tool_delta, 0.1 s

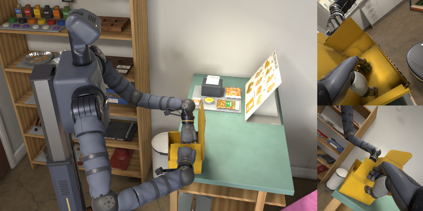R 84 1007 1134, 6 81 58, 7 -59 81, 20, tips 15 29 124, 21 65 125, 4 64 125, -12 65 121, -27 67 109. L 105 1094 1297, 0 100 0, 4 0 100, 55, tips 14 -10 124, 21 -81 125, 4 -79 125, -12 -82 121, -27 -84 109. Base. Camera 1951, -1 54 84, 100 2 0

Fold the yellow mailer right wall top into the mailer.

R495512516517503496501t500499500i500501500m500501501r500499500l499500501 L502503515498501500499t502498501i500499501m500499500r500500500l500501500 B500500500
